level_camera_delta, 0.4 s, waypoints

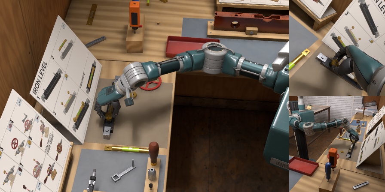R -152 1366 1161, 0 100 0, -100 0 2, 20, tips 16 29 124, 24 65 126, 6 65 125, -9 40 62, -21 39 56. Base. Camera 1426, -1 74 68, 100 1 0

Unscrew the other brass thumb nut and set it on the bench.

R500500500500423501485t500508498i499496499m500496498r499500497l500500498 B500500500
